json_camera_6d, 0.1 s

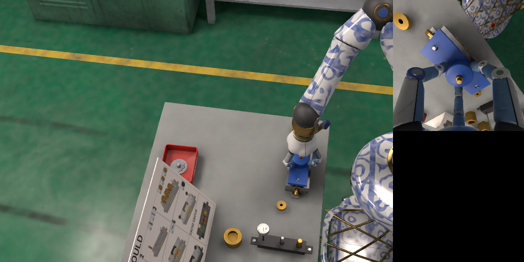R 321 87 1657, 9 52 85, 9 85 -53, 45, tips 0 -29 146, 28 17 146, -25 15 146. Base. Camera 1558, -9 -52 -85
{"arm": {"position": [0.321, 0.087, 1.657], "rotation": [0.992, -0.124, -0.031, 0.089, 0.846, -0.526], "gripper": 0.045, "thumb": [0.000, -0.029, 0.146], "index": [0.028, 0.017, 0.146], "middle": [-0.025, 0.015, 0.146]}, "base": [0.000, 0.000, 0.000]}

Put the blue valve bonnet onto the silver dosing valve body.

{"arm": {"position": [0.322, 0.090, 1.662], "rotation": [0.992, -0.122, -0.031, 0.088, 0.846, -0.525], "gripper": 0.030, "thumb": [0.000, -0.016, 0.141], "index": [0.011, 0.009, 0.140], "middle": [-0.010, 0.006, 0.139]}, "base": [0.000, 0.000, 0.000]}
